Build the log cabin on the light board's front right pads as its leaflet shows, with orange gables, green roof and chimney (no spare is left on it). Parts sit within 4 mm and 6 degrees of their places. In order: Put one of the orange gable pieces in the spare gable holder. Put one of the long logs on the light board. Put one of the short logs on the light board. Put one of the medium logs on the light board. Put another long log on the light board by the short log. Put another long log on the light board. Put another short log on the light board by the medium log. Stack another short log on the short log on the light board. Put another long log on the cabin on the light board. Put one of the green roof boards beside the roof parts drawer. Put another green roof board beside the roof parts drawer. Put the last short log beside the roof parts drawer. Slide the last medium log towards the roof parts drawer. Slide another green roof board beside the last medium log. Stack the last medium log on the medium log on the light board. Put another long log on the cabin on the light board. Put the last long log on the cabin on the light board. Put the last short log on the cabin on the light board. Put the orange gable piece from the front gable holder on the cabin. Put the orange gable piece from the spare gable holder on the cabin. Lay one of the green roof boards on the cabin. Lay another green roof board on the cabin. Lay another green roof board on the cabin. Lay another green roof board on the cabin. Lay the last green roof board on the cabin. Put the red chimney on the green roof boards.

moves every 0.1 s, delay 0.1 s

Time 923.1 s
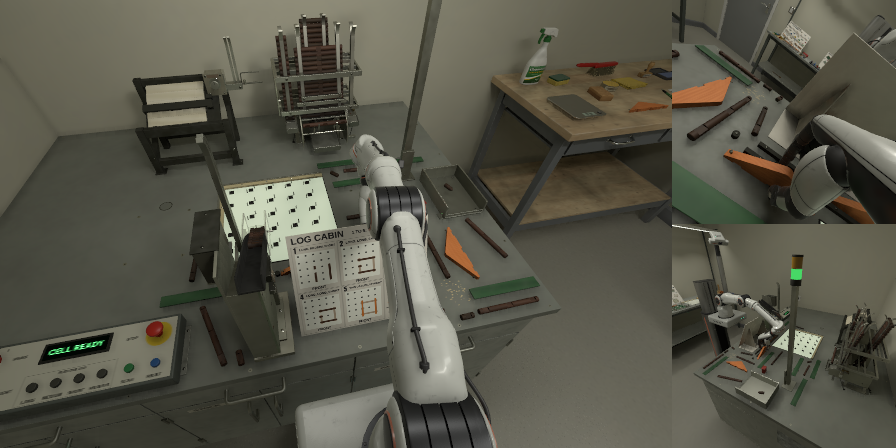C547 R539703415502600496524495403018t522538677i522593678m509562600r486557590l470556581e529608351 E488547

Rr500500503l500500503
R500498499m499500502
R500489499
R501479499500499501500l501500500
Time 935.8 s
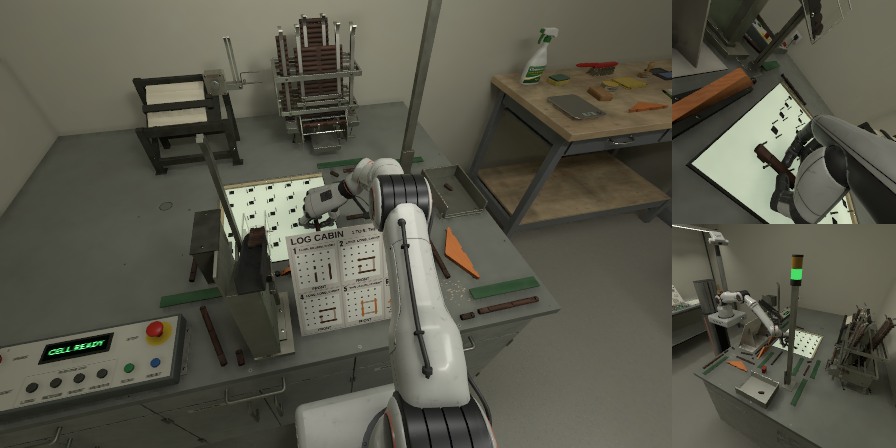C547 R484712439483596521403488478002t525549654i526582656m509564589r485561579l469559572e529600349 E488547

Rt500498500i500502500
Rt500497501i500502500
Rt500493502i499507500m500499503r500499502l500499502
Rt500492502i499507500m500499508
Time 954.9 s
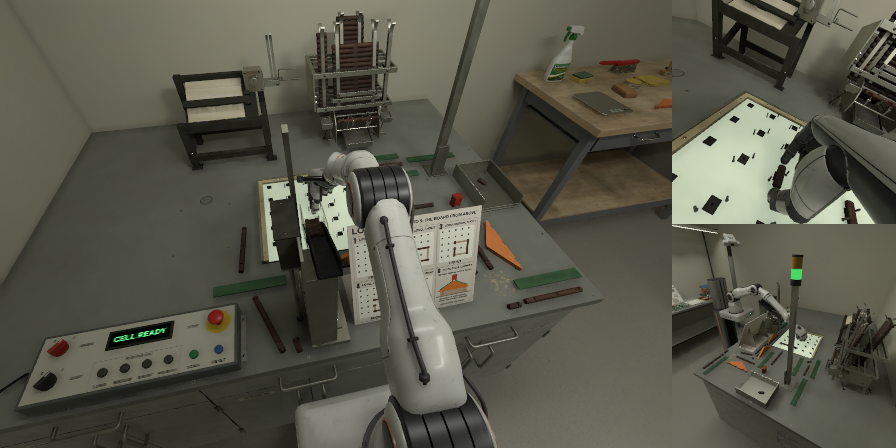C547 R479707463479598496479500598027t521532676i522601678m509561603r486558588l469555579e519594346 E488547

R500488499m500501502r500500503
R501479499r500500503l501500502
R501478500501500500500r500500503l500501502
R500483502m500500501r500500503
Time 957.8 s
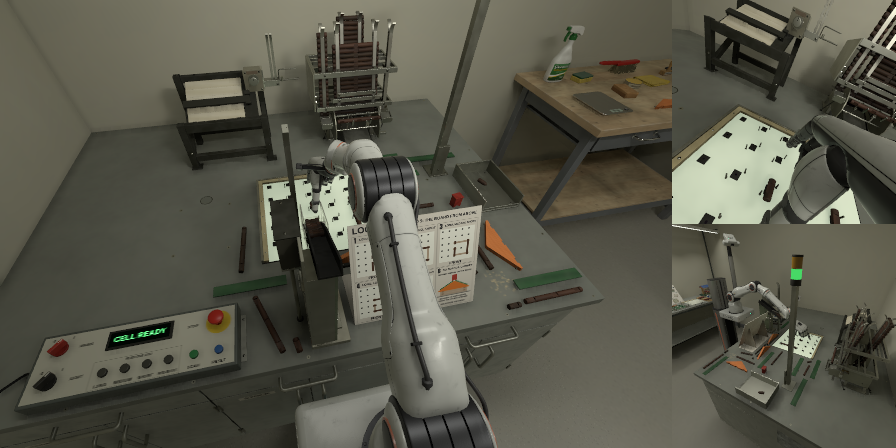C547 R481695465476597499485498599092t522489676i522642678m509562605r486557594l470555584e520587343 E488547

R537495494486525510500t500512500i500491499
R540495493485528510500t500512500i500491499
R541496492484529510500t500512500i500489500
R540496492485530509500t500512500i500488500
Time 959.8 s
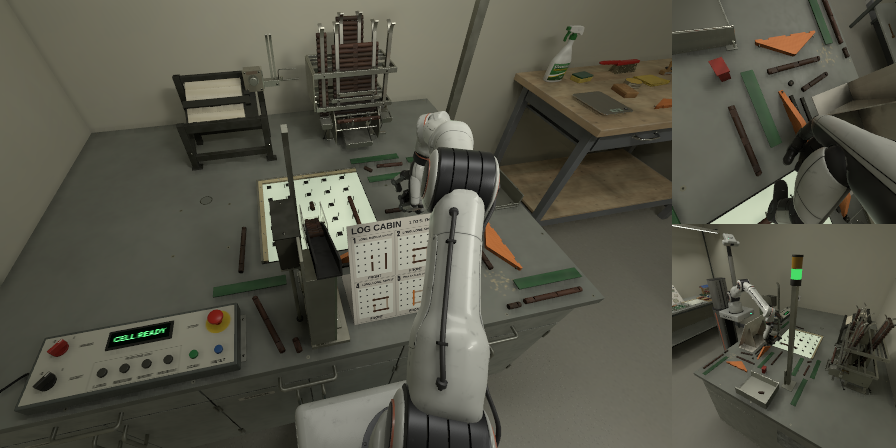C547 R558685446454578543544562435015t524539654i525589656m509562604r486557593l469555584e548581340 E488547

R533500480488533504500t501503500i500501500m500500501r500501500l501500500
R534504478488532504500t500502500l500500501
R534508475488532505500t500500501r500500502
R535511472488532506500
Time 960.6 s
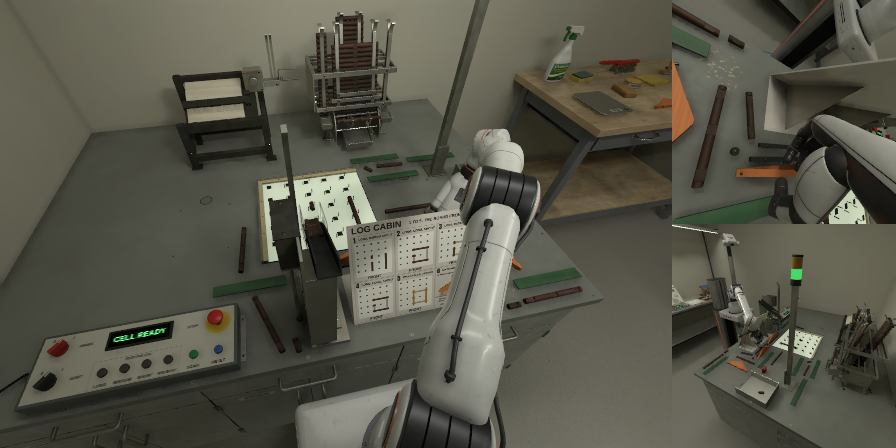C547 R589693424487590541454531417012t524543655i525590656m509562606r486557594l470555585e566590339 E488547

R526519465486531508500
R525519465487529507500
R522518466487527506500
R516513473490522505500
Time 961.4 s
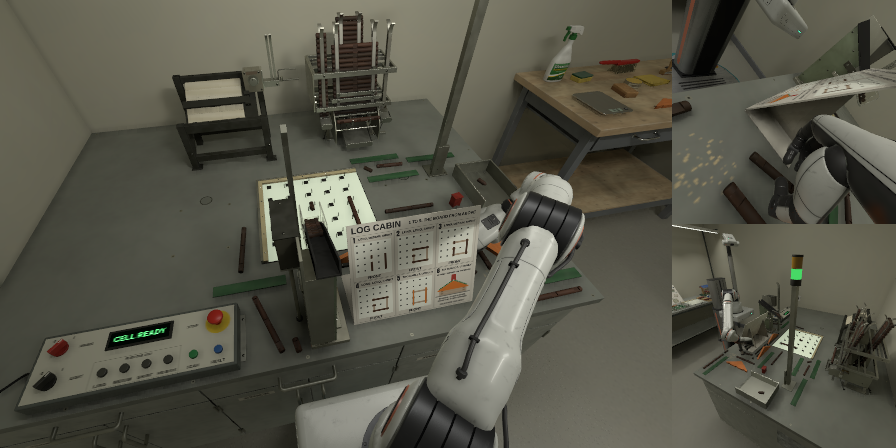C547 R605706401491598519409500459012t524543655i525590656m509562606r486557594l470555585e583598332 E488547

hold
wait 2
R498499499
hold
hold
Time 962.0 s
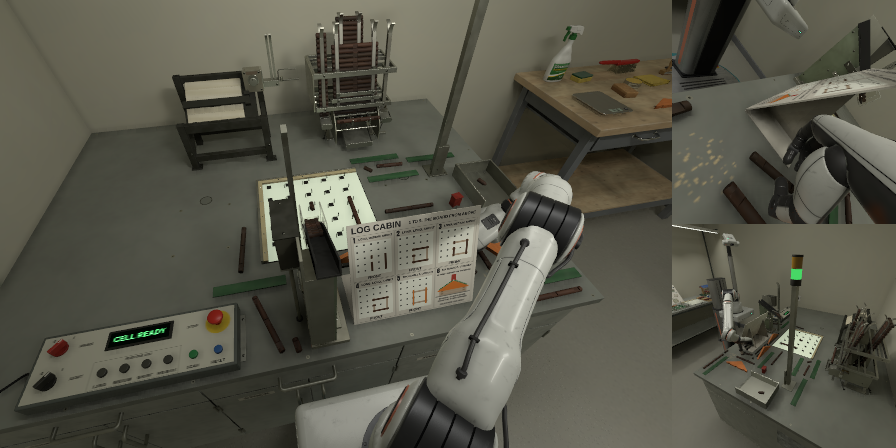C547 R605706401492598519409500458012t524543655i525590656m509562606r486557594l470555585e583598332 E488547

hold
R499505498
R498512498500501500500
R497514498
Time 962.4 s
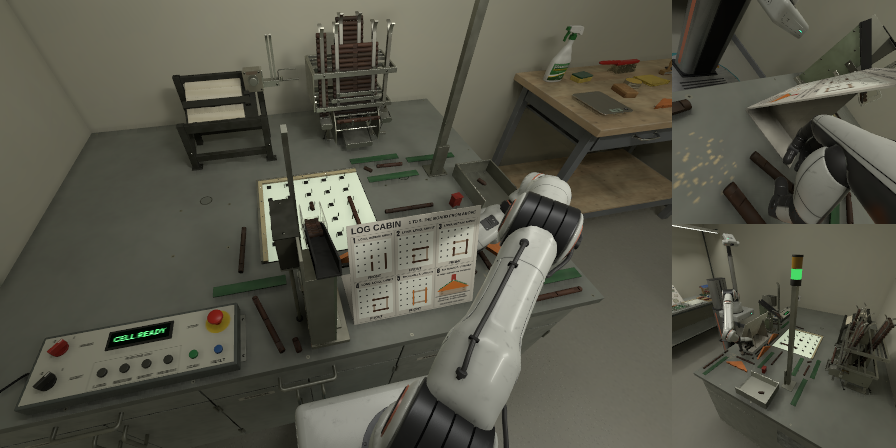C547 R605709401492598519409500459012t524543655i525590656m509562606r486557594l470555585e583600333 E488547

R499512499
R500508499
R499505498
R499501499
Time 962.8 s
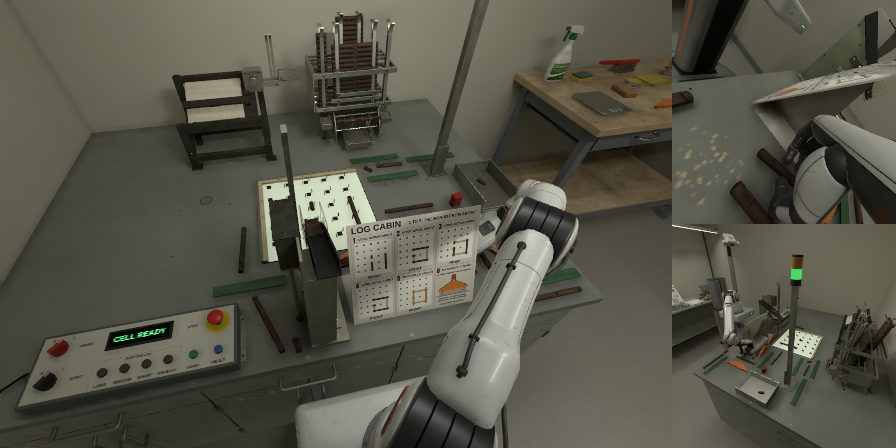C547 R605713401492598519409500459012t524543655i525590656m509562606r486557594l470555585e584602333 E488547

hold
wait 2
Rt500504500i500498501
Rt500506500i500496501
Ri500495500
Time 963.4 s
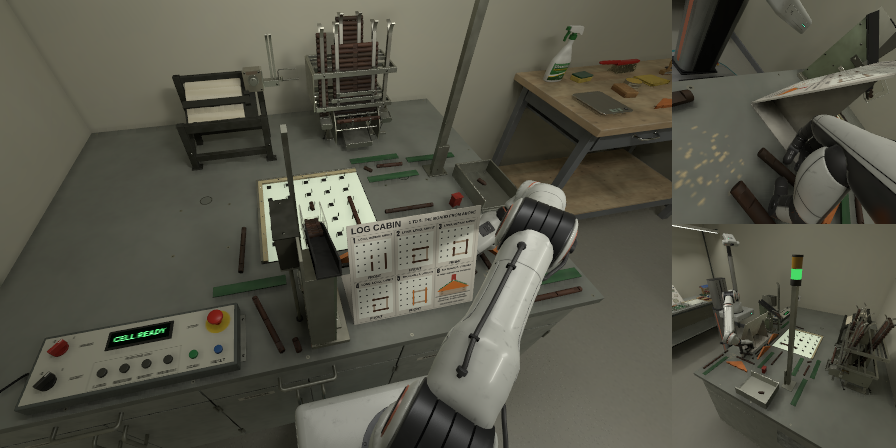C547 R605713401492598519409500459011t524543655i525590656m509562606r486557594l470555585e584602333 E488547

Ri500494500
Rt500502500i501494500
Rt500502500i501495500
Rt500498499i500499499
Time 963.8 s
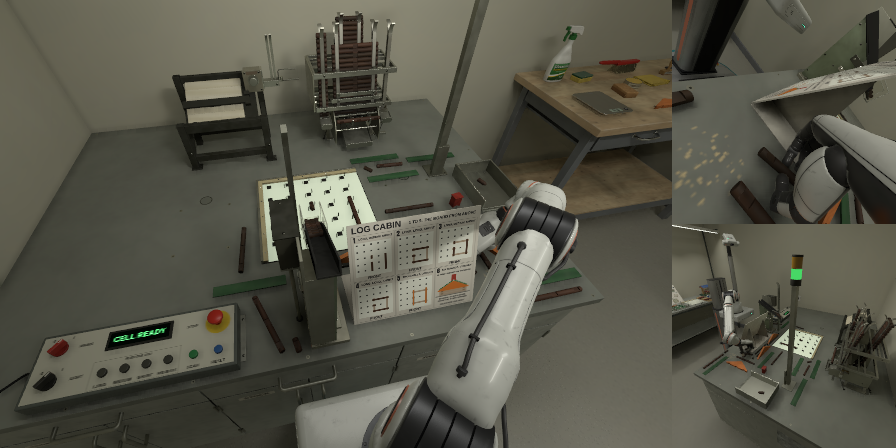C547 R605713401492598519409500459003t524549655i526584657m509561605r486557594l470555585e584602333 E488547

Rt500501498i500497498m500500498r500500498l500500499
Rt501504497i501495497m500499495r500500496l501500496
Rt501507497i501494497r500500496
R499497499m500500495r500500496l501501496
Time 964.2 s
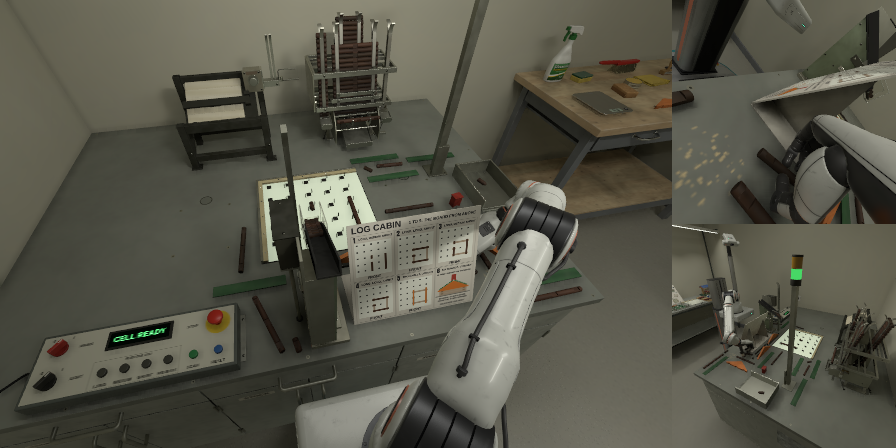C547 R605713401492598519409500459002t525549654i526582656m509561602r486557591l470555582e584602333 E488547

R499489499t501507498i501494497m500500495r500500496l501501496
R499481499501499499500r500500496
R496479502503494499500m500500496r500501496l500501497
R491482507505487500500m500500496r499501496l500501497
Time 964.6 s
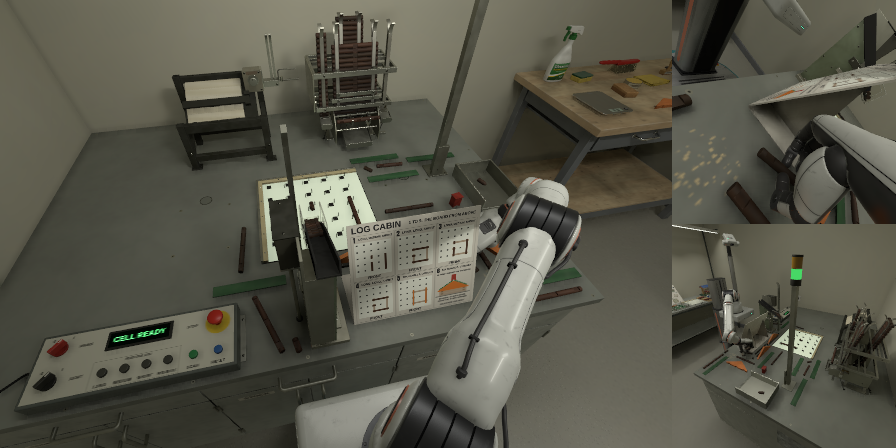C547 R605709401492598520409501459001t525550654i526582656m509561597r486557587l471556578e583599333 E488547

R486486512508478500500
R481487516511471500500m500501496r499501496l500501497
R478487518513467500500
R476487518513466500500
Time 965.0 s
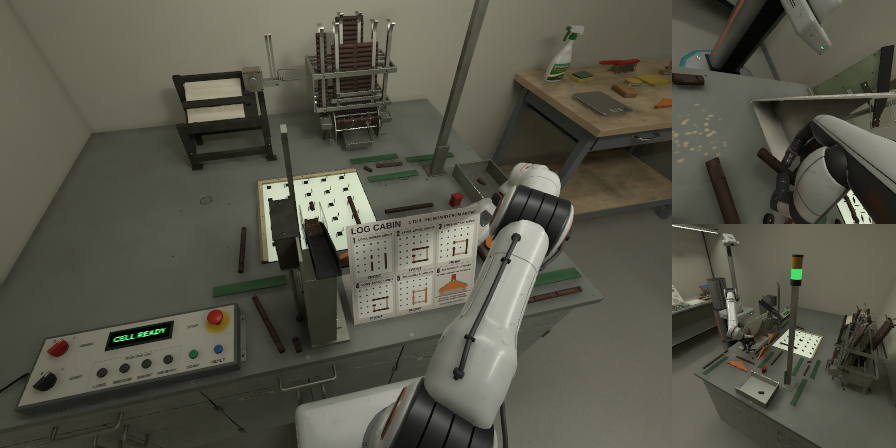C547 R597702408483594530430510429001t525550654i526582656m509562592r486558582l469558574e576596336 E488547

R475488516512466501500m500502498r500502498l500501498
R474488514512467501500
R474486513513467502500
R474485512513466502500r500502499
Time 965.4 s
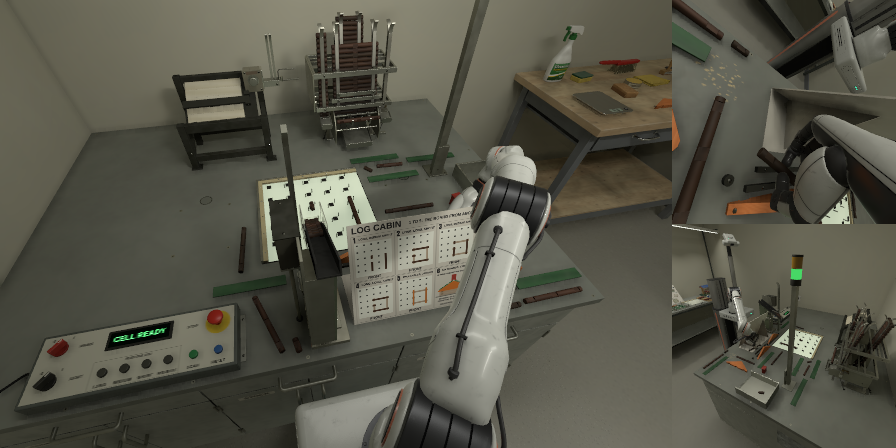C547 R586696416464587534474526407002t525550654i526582656m509564589r486560580l469559572e569592339 E488547

R474487510513466502500
R474487510513466502500
R474488508513467503500
R474488508513467503500
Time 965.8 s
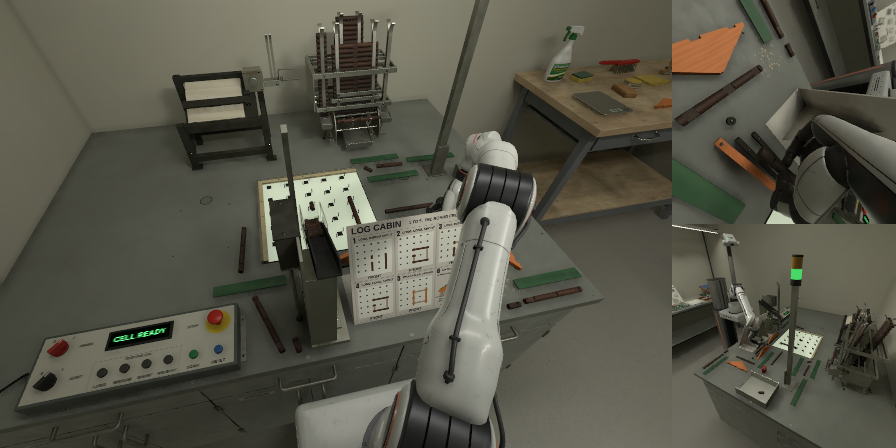C547 R575691420447580528516542411002t525550654i526582656m509564589r486561579l469559572e563588339 E488547

R474490507513466503500
R474492508513466503500
R474494508513467504500
R474496508513467504500
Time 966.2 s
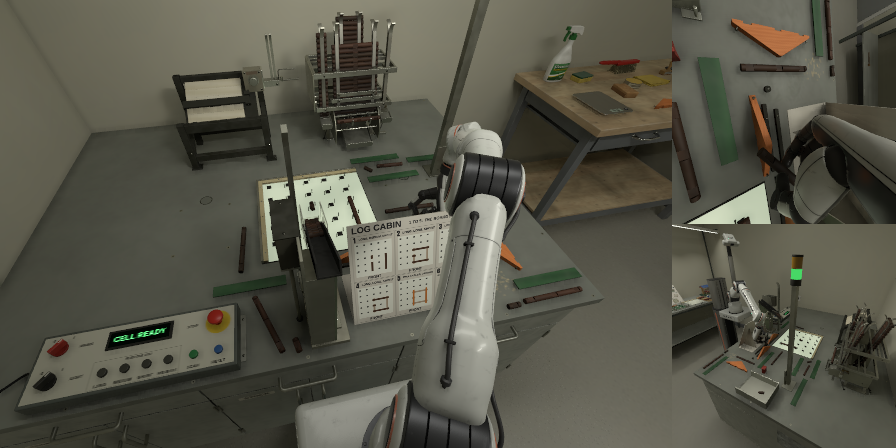C547 R563687423432572511554559440002t525550654i526582656m509564589r486561579l469559572e557583339 E488547

R473497508513467504500
R474498508513467504500
R474500508513467504500
R474501508513467504500
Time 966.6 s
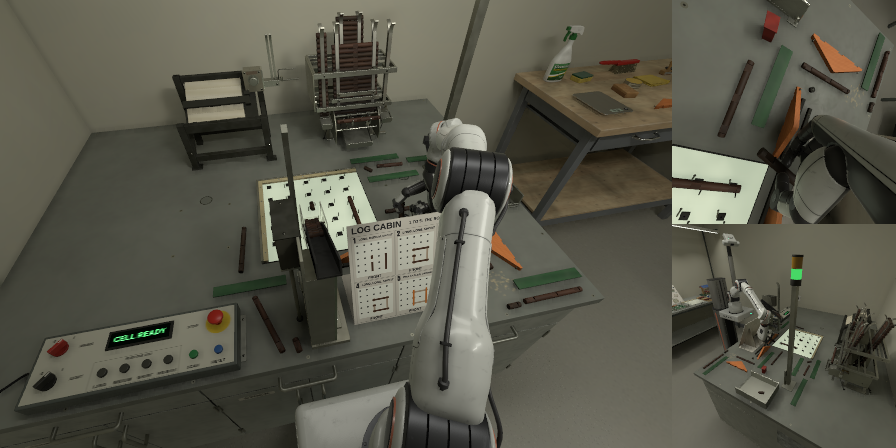C547 R551685425428568487569571486002t525550654i526582656m509564589r486561579l469559572e551581339 E488547

R473502508513467505500
R473503507513468505500
R474503506514468505500
R474503506514468505500
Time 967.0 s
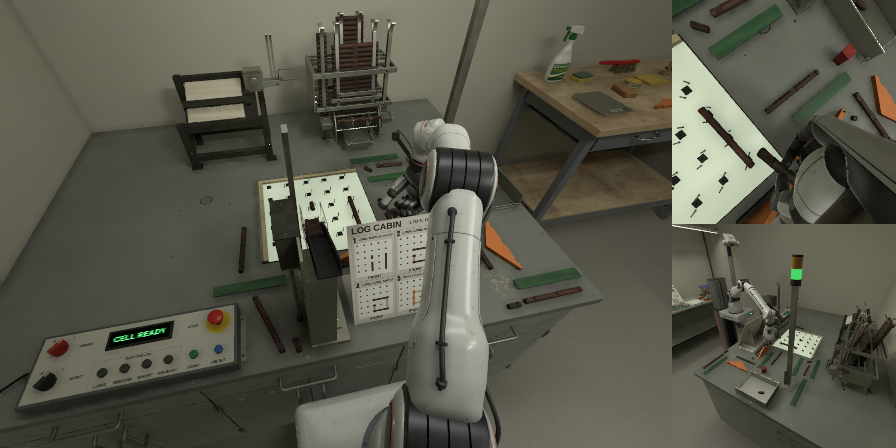C547 R540687428436568463559574534002t525550654i526582656m509564589r486561579l469559572e547581340 E488547

R474504507514468504500
R474505506515468504500
R473504505515468505500
R473504505515468505500
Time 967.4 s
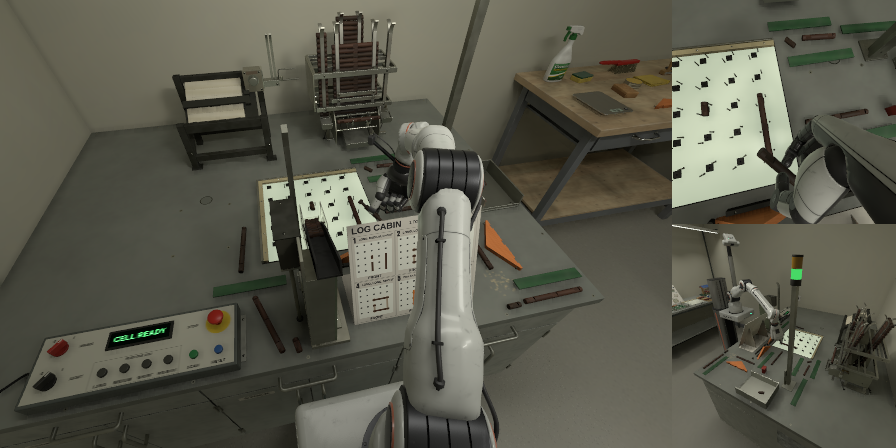C547 R530689430455573449526565571002t525550654i526582656m509564589r486561579l469559572e542582341 E488547

R473504505515468505500
R473505503515468505500
R473504502515468504500
R473504501515468504500
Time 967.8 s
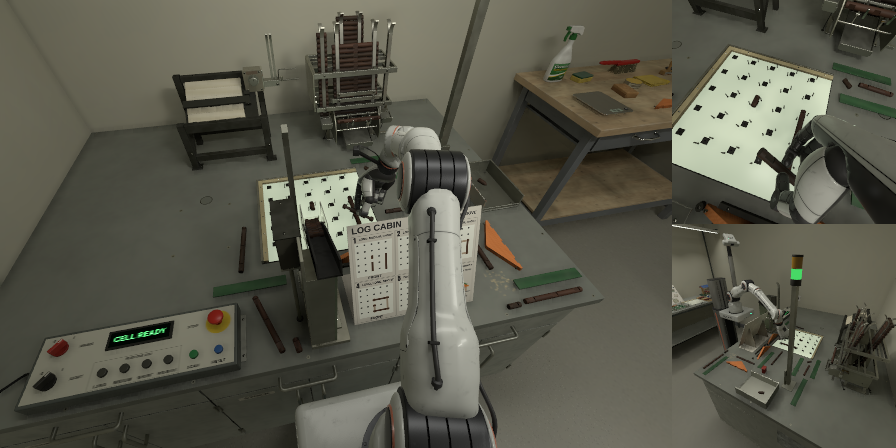C547 R519692432477583448481548586002t525550654i526582656m509564589r486561579l469559572e538583342 E488547

R474504501515469504500
R473505501515468505500
R473504500516468505500
R474505499516468505500
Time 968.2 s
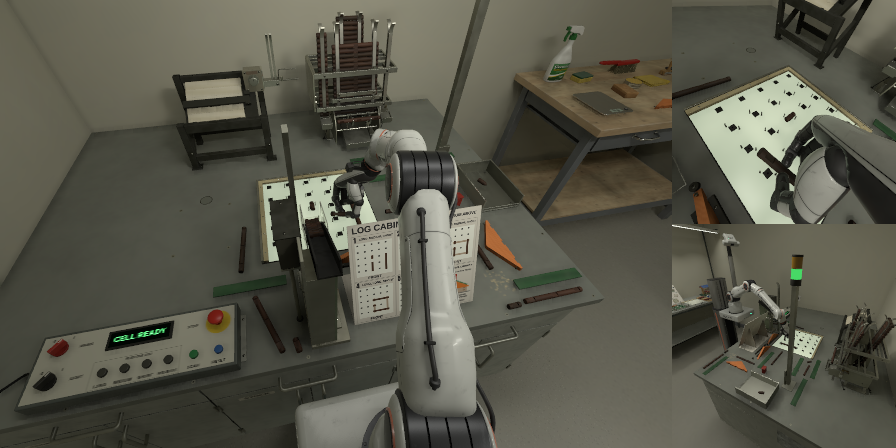C547 R508695434497592462438528573002t525550654i526582656m509564589r486561579l469559572e534584343 E488547

R475505499516469504500
R475506499516468504500
R476507498516468504500
R477509498516469505500
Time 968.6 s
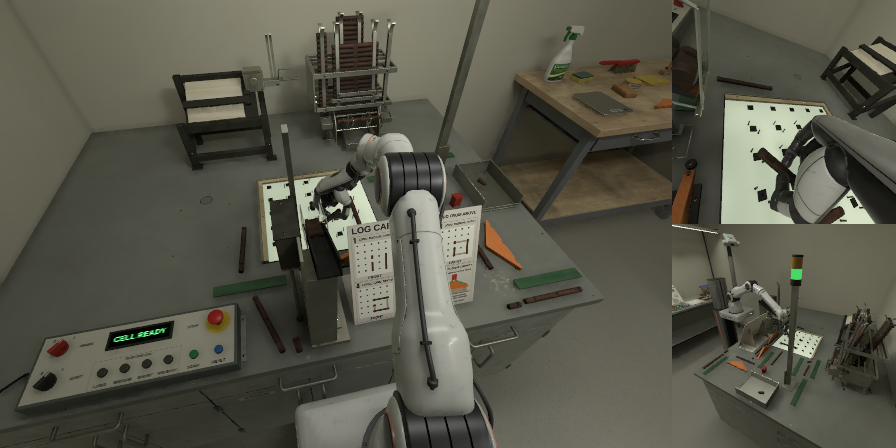C547 R497698436506599487408511539002t525550654i526582656m509564589r486561579l469559572e530585344 E488547

R477510497515470505500
R479511498515472504500
R484510499512478503500
R489508498508484503500
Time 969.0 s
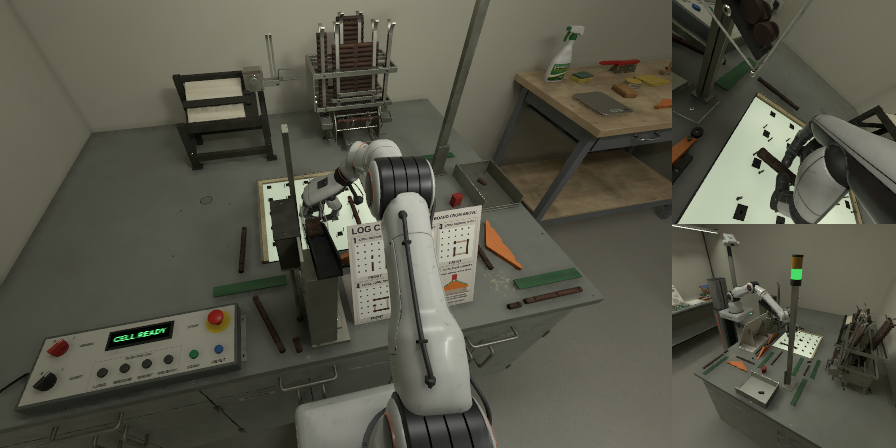C547 R487702437501599513400502495002t525550654i526582656m509564589r486561579l469559572e527588345 E488547

R495503499504492502500
R499500499
hold
hold
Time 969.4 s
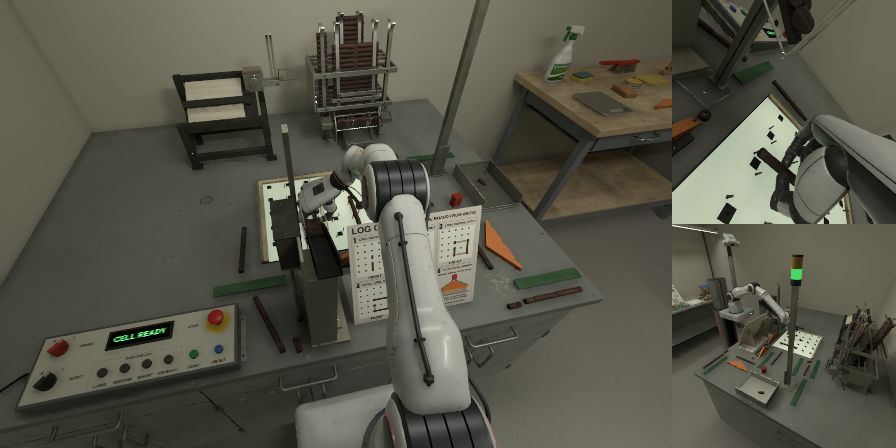C547 R484705437496598521402501479002t525550654i526582656m509564589r486561579l469559572e526590345 E488547

hold
hold
R501499499
R502499499
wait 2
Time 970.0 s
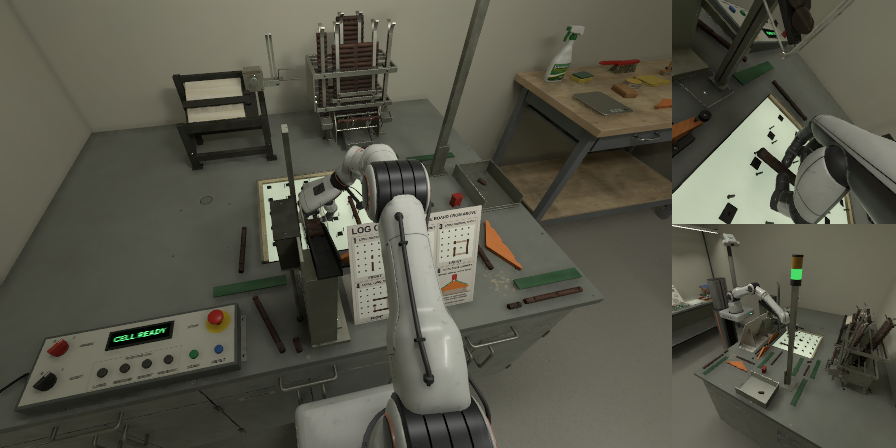C547 R484705437496598521402500480002t525550654i526582656m509564589r486561579l469559572e526590346 E488547

hold
R500501500499500504500
R501502500498500507500
R502502500497500508500
R501501500497500507500
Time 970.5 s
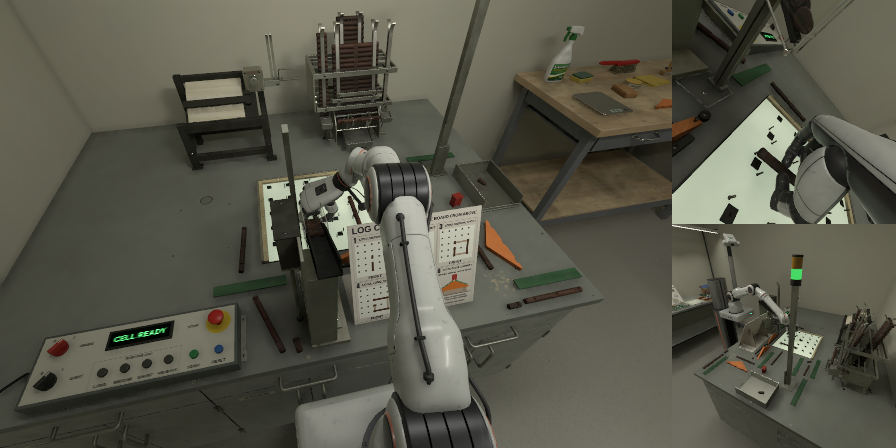C547 R484705437491598519402495480002t525550654i526582656m509564589r486561579l469559572e527593347 E488547

R501505500
R501507500
R500509499
R500511499
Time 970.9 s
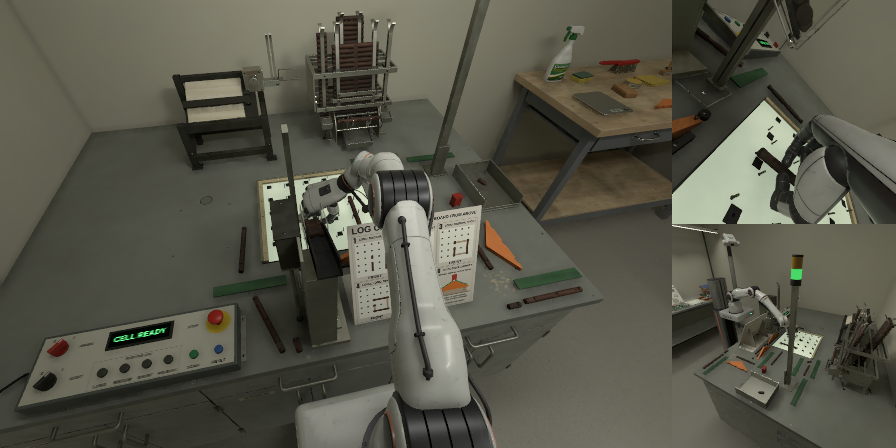C547 R484708437485598516403489480002t525550654i526582656m509564589r486561579l469559572e529597348 E488547

R500510499
R500506499
R500501499501500501500
hold
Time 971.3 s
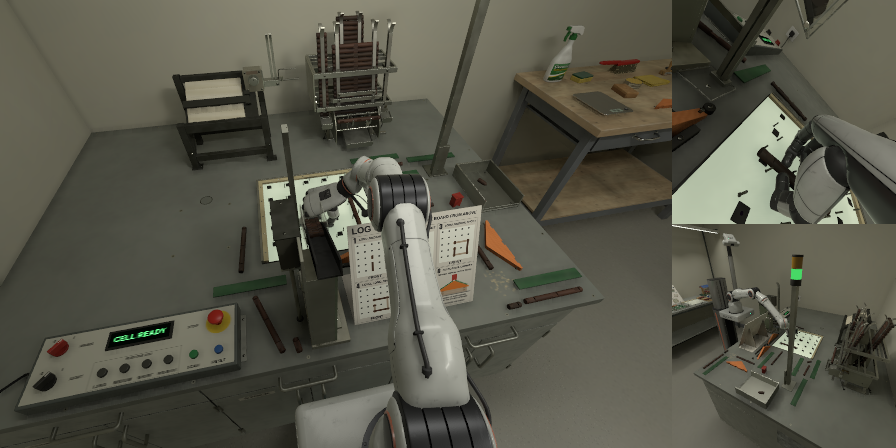C547 R484712437485598516403489480002t525550654i526582656m509564589r486561579l469559572e529600349 E488547

R501499498
R501499497
R501499497
hold
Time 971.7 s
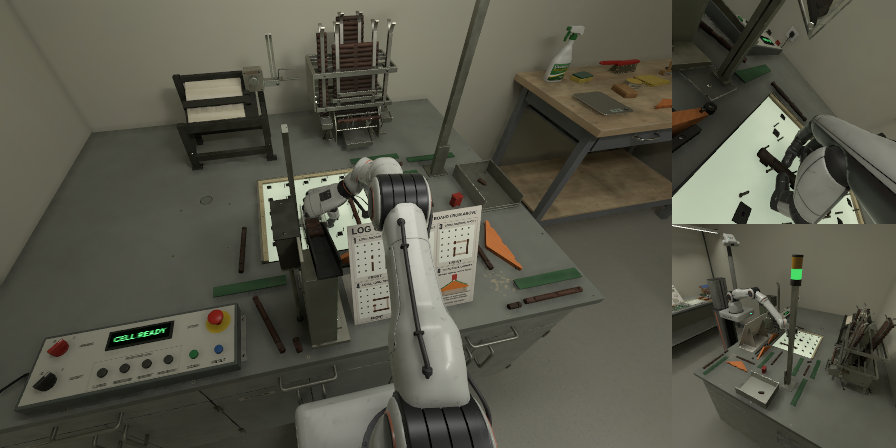C547 R484712437484597517403488480002t525550654i526582656m509564589r486561579l469559572e529600349 E488547

R501500499
hold
R500500499
hold
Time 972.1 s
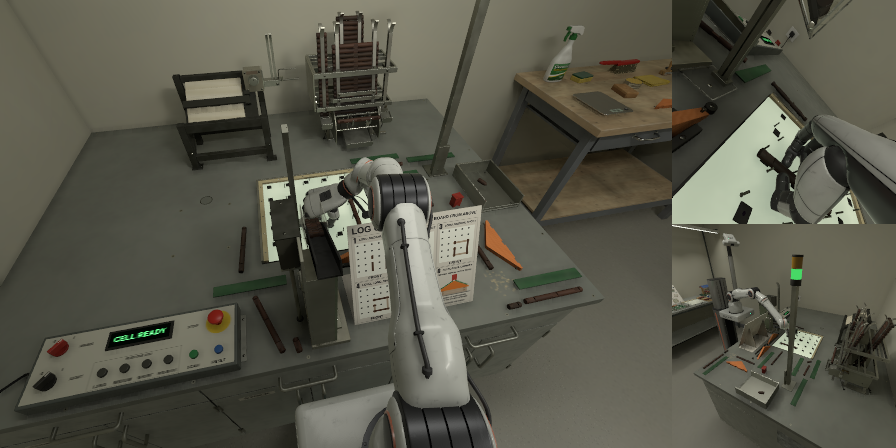C547 R484712437484597517403488480002t524550654i526582656m509564589r486561579l469559572e529600349 E488547

hold
Rt502505498i501495498
Rt500502499i500498499
Rt500499500i500501500
Rt500499500
Rt500498500i500502500
Rt500497500i500502500
Rt500494501i499507500m500499502r500499502l500499502
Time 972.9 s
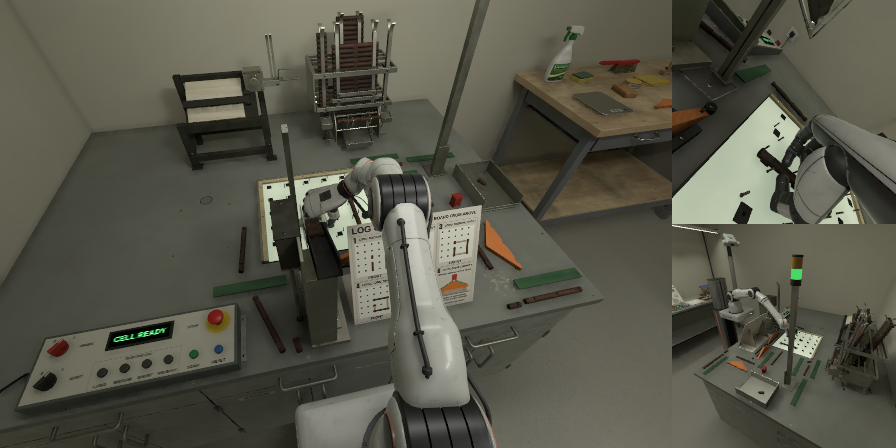C547 R484712437485597517403488480004t524548654i526584656m509564589r486561579l469559572e529600349 E488547

Rt500493501m500499508
Rt500493501m500497511r500497508l501497507
R501500500m500498510r500498505l501498505
Rt501496501m500500508r500496506l501498508
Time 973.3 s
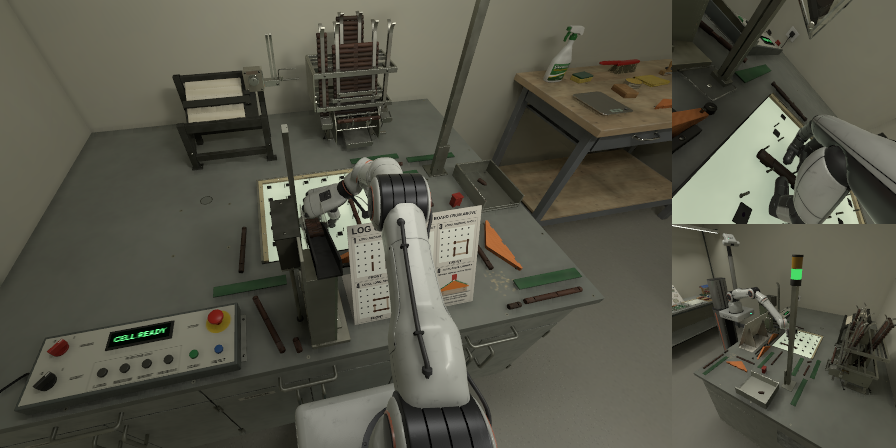C547 R484712437485597517403488480012t524543654i525590656m509562597r486560582l469558575e529600349 E488547

Rm500501505r500499507
R501498499t500497502l501499505
R501490499t500498502r500501505
R501480498m500500501
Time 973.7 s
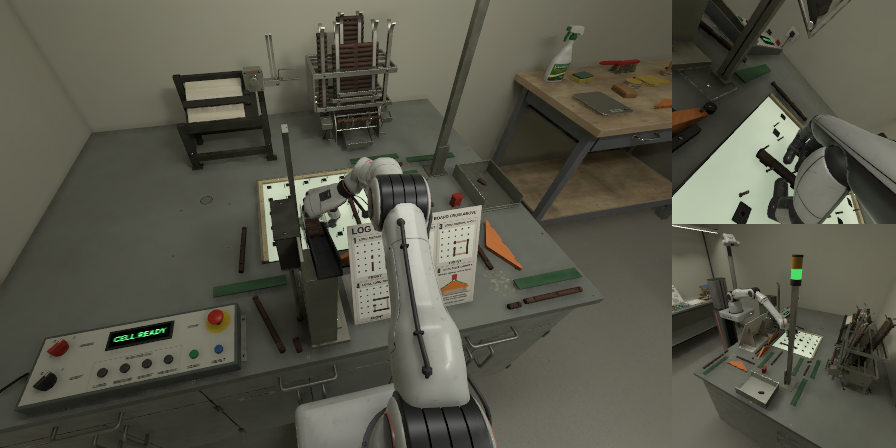C547 R484712437485597517403488480015t525540654i525591656m509562604r486557592l469555583e529600349 E488547

R505468495499499501500t500503500l500500501
R510459491499498501500t500504499
R515449485498497501500
R519442478497497502500
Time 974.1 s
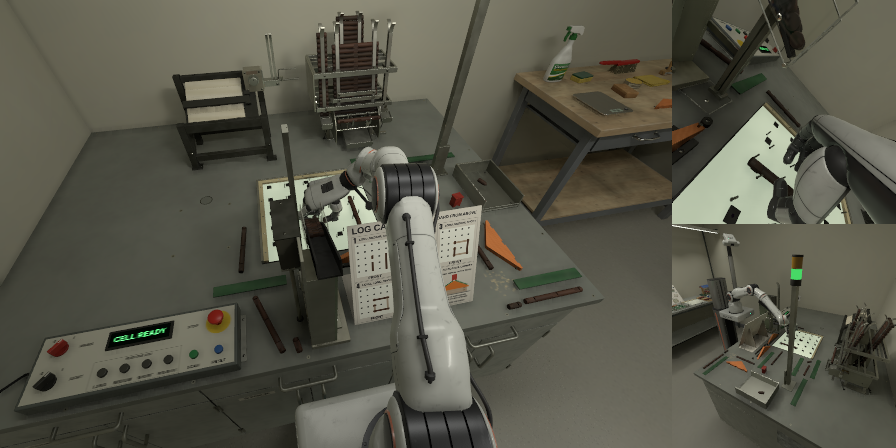C547 R486700435484597516403487479014t525541655i525591656m509562605r486557594l470555585e530591346 E488547

R520440474497497502500
R520440470496497502500
R518441467496497502500
R516443465496497502500
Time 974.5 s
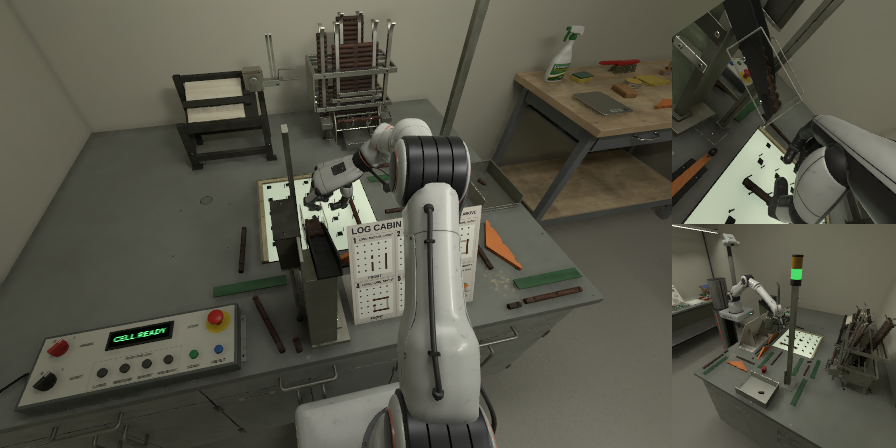C547 R494675424480597514405484475013t524542655i525591656m509562605r486557594l470555585e535571336 E488547

R514445461495497501500
R513446459495497501500
R511447456495498501500
R508450454495498501500
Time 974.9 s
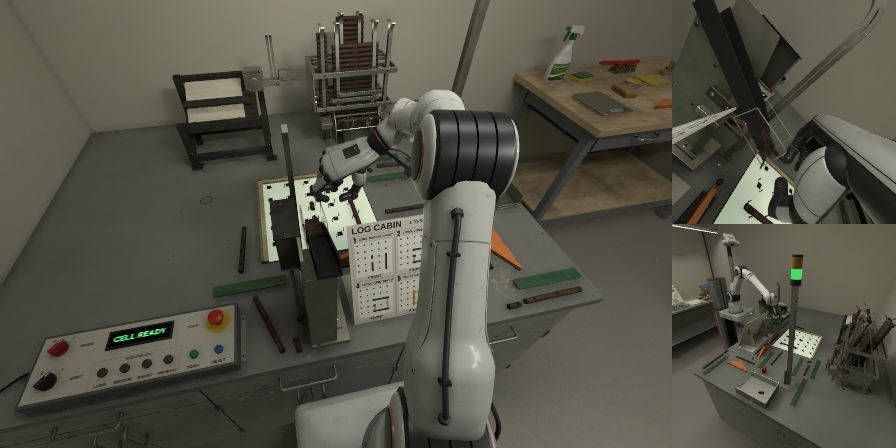C547 R500650407477597510406481472013t524542655i525591656m509562605r486557594l470555585e537555320 E488547

R505452451496498501500
R503454450
R499456447496499500500
R495458445496499499500
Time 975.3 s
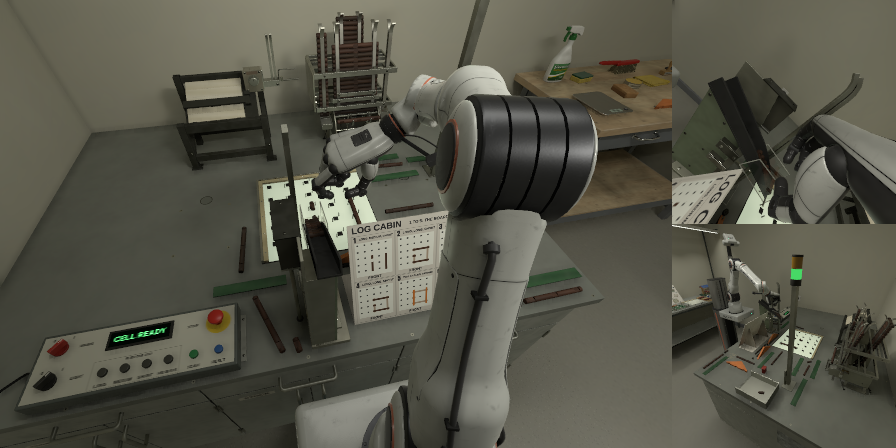C547 R502630387476597508407479471013t524542655i525591656m509562605r486557594l470555585e537542299 E488547

R489462444497500497500
R483465442498501496500
R476470443498502495500
R471475445499504493500
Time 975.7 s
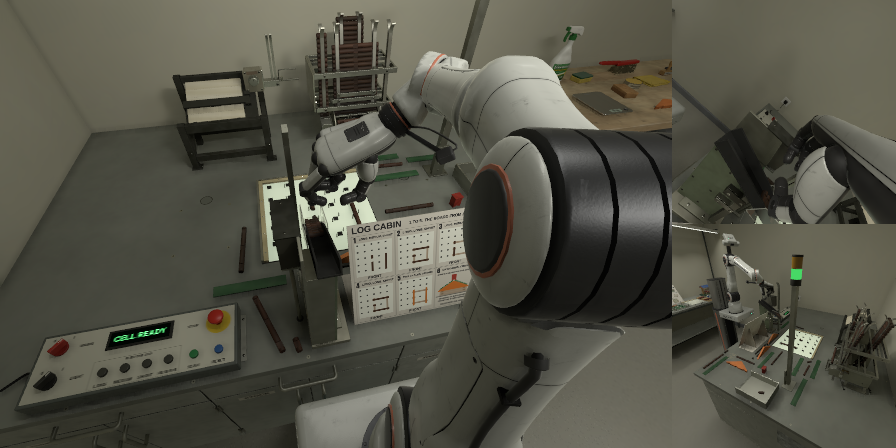C547 R498613363480598507405482473013t524542655i525591656m509562605r486557594l470555585e534535272 E488547

R464482450499507491500
R459488454499510490500
R460495460498513489500
R465501466496515490500
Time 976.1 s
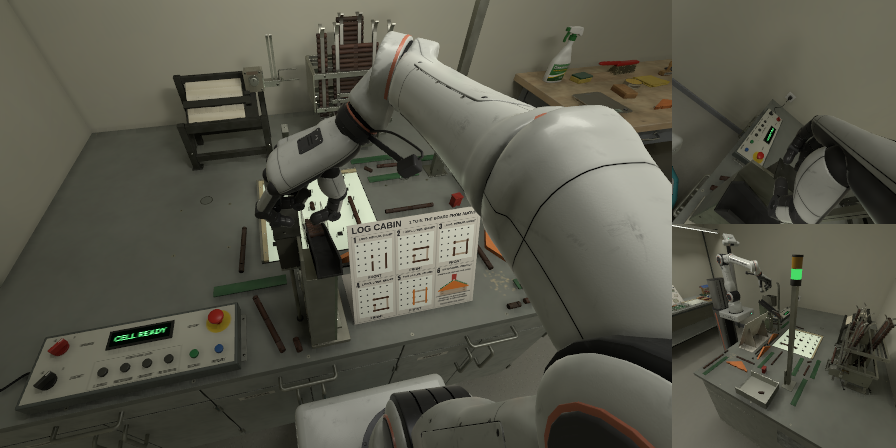C547 R484606341495600508401496483013t524542655i525591656m509562605r486557594l470555585e536536245 E488547

R468507471495516490500
R472512475496517490500
R475515478497519490500
R477518480499520491500
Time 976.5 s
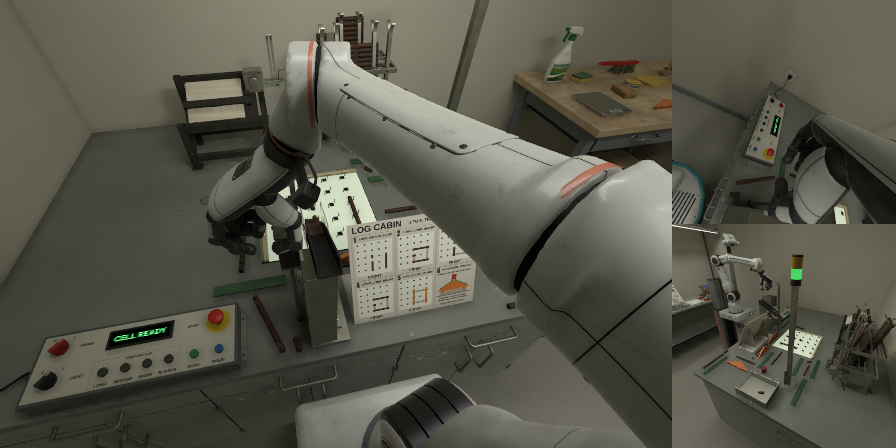C547 R471609328515599501401515508012t524542655i525591656m509562605r486557594l470555585e547538241 E488547

R478521483500521492500
R480522484501521494500
R482524486502522495500
R484528487504523496500
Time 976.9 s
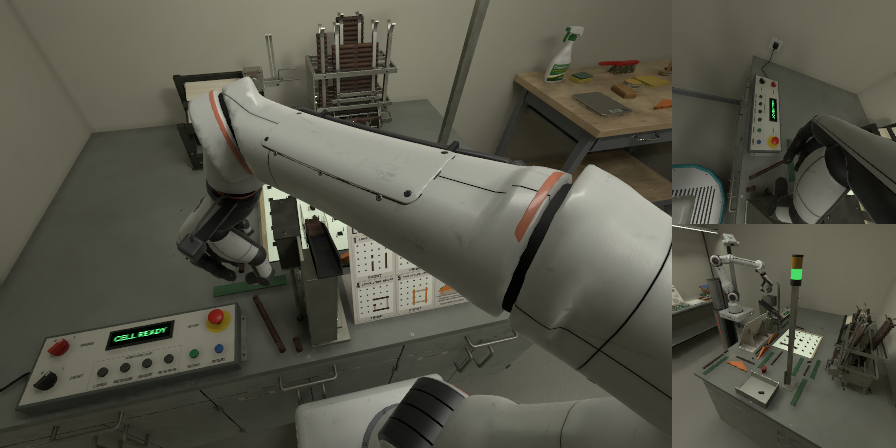C547 R462617319528596493412529537012t524542655i525591656m509562605r486557594l470555585e551538248 E488547

R487530488505524497500
R490533490505525499500
R493535492505526500500
R495536495506526500500
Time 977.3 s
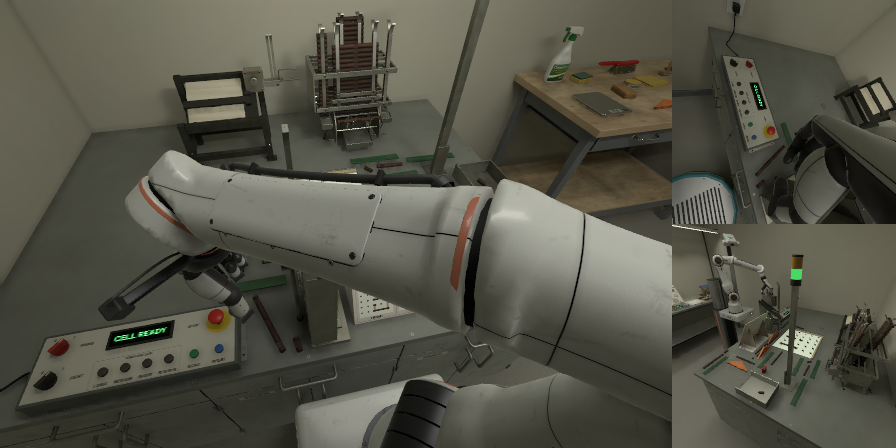C547 R455633313529595486437530572012t524542655i525591656m509562605r486557594l470555585e549536256 E488547

R497538497507526501500
R499540500507527502500
R501541503507528502500
R501543506507529502500
